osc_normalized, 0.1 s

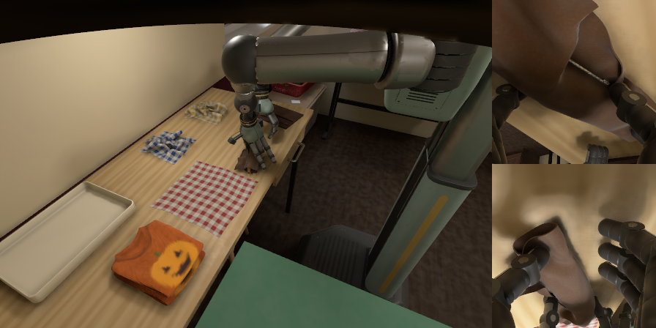R 510 -71 807, -22 25 -94, -97 -11 20, 44, tips 0 -32 145, 23 30 147, 0 30 147, -23 31 147. L 501 55 803, -6 -21 -98, 86 -51 5, 66, tips 0 42 145, 23 -98 133, 0 -42 147, -23 -99 132. Base. Camera 173 842 1446, 32 -70 -64, -91 -42 1

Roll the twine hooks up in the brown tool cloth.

[0.000, 0.000, 0.000, 0.000, 0.000, 0.000, 0.25, 0.000, 0.000, 0.000, 0.000, 0.000, 0.000, 0.000, 0.000, 0.000, 0.000, 0.000, 0.000, -0.008, 0.005, 0.001, 0.000, 0.000, 0.000, 0.00, 0.000, 0.000, 0.000, 0.000, 0.000, 0.000, 0.000, 0.000, 0.000, 0.000, 0.000, 0.000, 0.000, 0.000, 0.000]
